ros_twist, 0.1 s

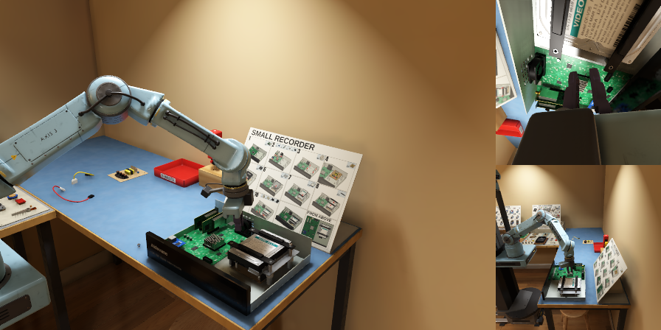R 616 -319 108, 6 -9 -99, -88 -48 -1, 16. Base. Camera -118 -935 656, 72 58 -37, 63 -78 2

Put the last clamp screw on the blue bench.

twist: {linear: {x: 0.068, y: -0.214, z: 0.041}, angular: {x: -0.12, y: -0.01, z: 0.31}}
gripper: {position: 0.016}
cmd_vel: {linear: {x: 0.000, y: 0.000}, angular: {z: 0.00}}
